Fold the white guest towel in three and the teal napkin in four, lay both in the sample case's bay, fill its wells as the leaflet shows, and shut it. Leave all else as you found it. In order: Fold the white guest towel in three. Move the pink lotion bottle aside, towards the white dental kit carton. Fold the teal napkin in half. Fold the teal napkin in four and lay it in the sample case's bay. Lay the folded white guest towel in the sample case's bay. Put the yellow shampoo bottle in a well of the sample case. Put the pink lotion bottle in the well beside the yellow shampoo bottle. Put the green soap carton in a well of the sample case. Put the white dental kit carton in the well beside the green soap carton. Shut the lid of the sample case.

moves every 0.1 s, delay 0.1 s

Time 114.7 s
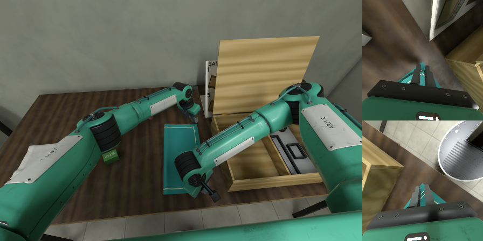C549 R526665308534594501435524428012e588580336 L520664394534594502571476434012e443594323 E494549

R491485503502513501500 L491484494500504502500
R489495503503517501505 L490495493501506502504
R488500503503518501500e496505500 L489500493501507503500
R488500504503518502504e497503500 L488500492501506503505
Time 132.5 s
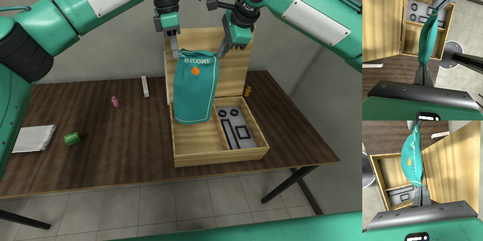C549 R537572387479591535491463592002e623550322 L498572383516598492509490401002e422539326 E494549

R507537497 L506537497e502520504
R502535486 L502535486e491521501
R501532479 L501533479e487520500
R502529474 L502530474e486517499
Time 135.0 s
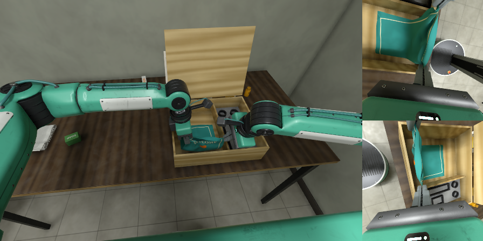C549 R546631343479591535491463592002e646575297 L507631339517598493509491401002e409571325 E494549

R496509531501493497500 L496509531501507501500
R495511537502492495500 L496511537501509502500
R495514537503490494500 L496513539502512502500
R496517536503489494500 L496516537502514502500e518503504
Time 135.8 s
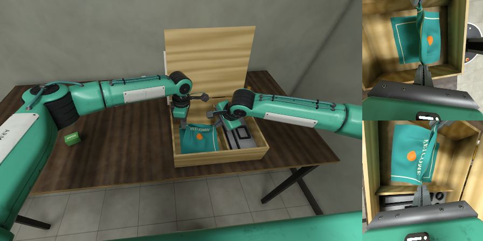C549 R544646373484593534456462582002e633579311 L505645370508599491474493404002e423575327 E494549

R496524527503488493500 L496523528502515503500
R497526526503488493500 L496524528502514503500
R498527524502488494500 L497525525501513502500
R497526521502490495500 L497523523501512502500
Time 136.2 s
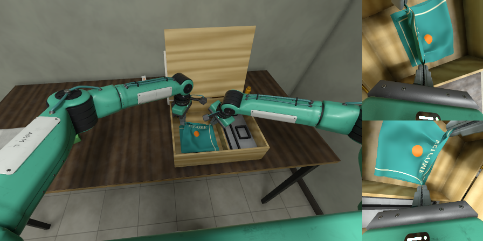C549 R543658385486593534438465571002e625582317 L503657382503600491454493411002e434580327 E494549

R497521516502493496500 L498520517501509501500
R498516510501496497500 L498515511501505501500e522506498
R499508504 L498508505
R499502500
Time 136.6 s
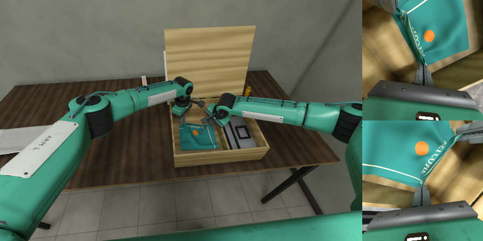C549 R542665390488593534432467565002e621585319 L503664387501600490447492416002e442583326 E494549

L498499499501500500500
hold
R500498498 L499498497
R501494492 L500494491500499500500
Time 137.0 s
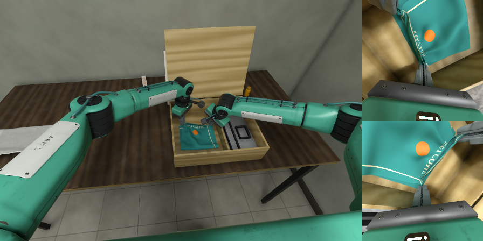C549 R542666390488593534432467566002e620585320 L503664387501600491447493416002e442583327 E494549

R502488484500502501500 L500489484500498499500
R502483477500504502500 L501484477500496499500
R502480472499506503500 L501481472500493499500
R502476470499508504500 L502477469500490498500
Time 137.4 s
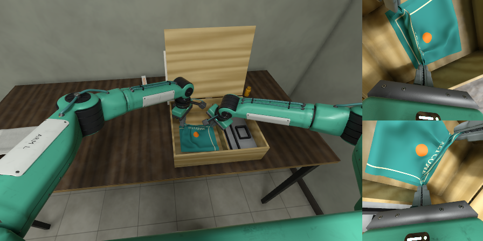C549 R543659382487593535437465569002e626583316 L504658379502600492452494412002e433580327 E494549

R503474470498510505500 L502475468499488498500e476488500
R503473469498511506500e517490487 L502474468499487498500
R503474468498511506500 L503474467499487498500
R503475468498511506500 L503474467498487498500
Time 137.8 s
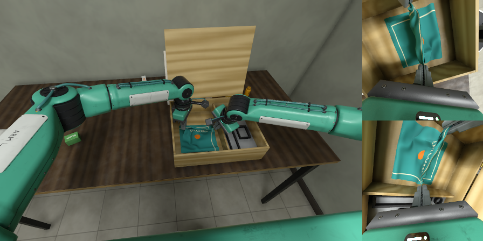C549 R544648369484592535452462579002e635579309 L505647366507600493469495405002e422575327 E494549

R502477468498511505500 L502476468498487498500
R501481474498508504500 L502481473499489498500
R501487483498505503500 L501487481499493498500
R500498498499501501500 L499498498499499500500
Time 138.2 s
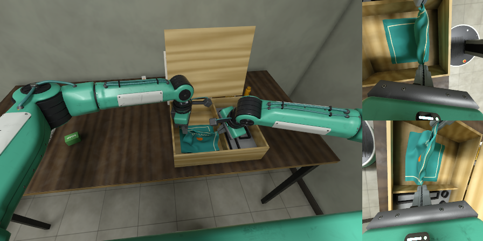C549 R545641359483592535464461585002e639578305 L506639356510599493483495402002e417573327 E494549

R497508513501496498500 L498508513500505501500
R496516524501492496500 L498516524500509501500
R496520529501491495500 L496519529501511502500
R496521529502490494500 L496521530501512502500e522507503
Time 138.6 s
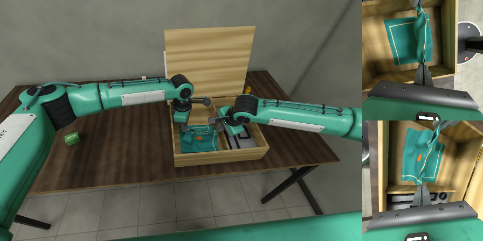C549 R544647367484593534456462581002e635580308 L505645364508599491473494404002e421575327 E494549

R496521528503489494500 L496521529501513502500e524506503
R496523526503489494500 L496522527501513502500
R497524525502489494500e481504516 L496523525501513502500
R497522523502490495500e481504515 L496522523501511501500
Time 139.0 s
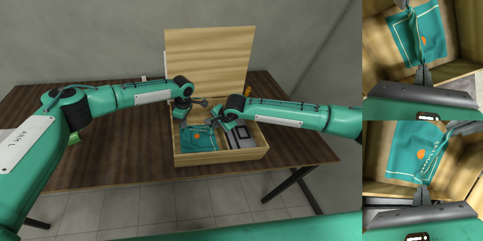C549 R543656378486593534441464573002e630582313 L504654375504599491458493410002e428578327 E494549

R497520521502492496500 L497519521501509501500
R497517517501495497500 L497516517501506501500
R498512513501497498500 L498512513501504501500
R498506506 L498506507
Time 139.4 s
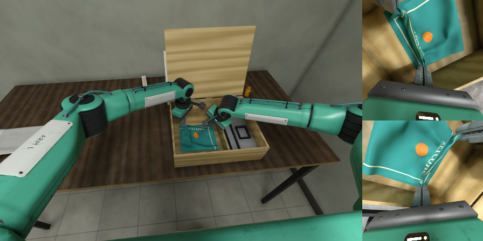C549 R542665387487593534432467565002e622585319 L503663384501600490447493416002e439583327 E494549

hold
hold
hold
R500499501500500500506 L498499501501500500506
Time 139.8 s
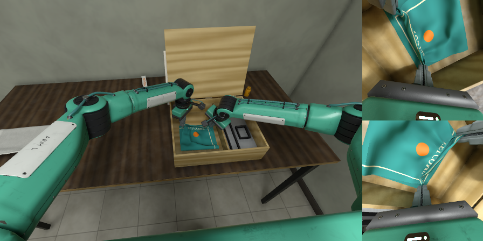C549 R542665388487593535432466565002e622585319 L503664385501600491446493416002e440583327 E494549

R500499504500500500510 L498499503501500500510
R498498506 L499498505
R497496508 L500496508
R496493513 L500492514
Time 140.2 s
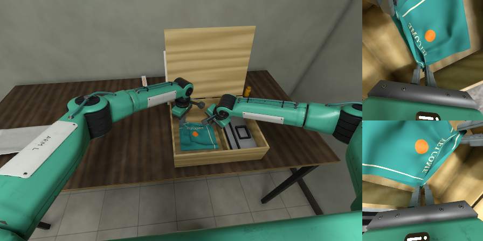C549 R542665390487593535432467565012e621585319 L503664387501600492446493416012e441583327 E494549

R495488517 L499486518
R496479513 L499477513
R498472504500500499505 L498469503
R500473493 L497461489500500498500e476479504
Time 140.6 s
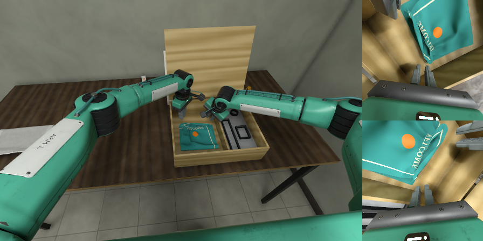C549 R541659396487593534432467565012e618583322 L503657393501600491446493416012e447581326 E494549

R501479484501500500506 L495458478500500496500e462478504
R502486480 L493456471500499495500e457480502
R503491479500500500505 L494458469500499494500e457483498
R503494479 L495466474500500495500e469487498
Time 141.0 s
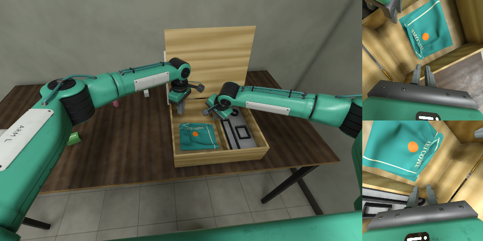C549 R542651390488593535432466565026e623579320 L501639385506600493447497416012e431572329 E494549

R502495479500500500504 L496477481499500496500e479492497
R502496481 L498488489
R502496484
R501497491
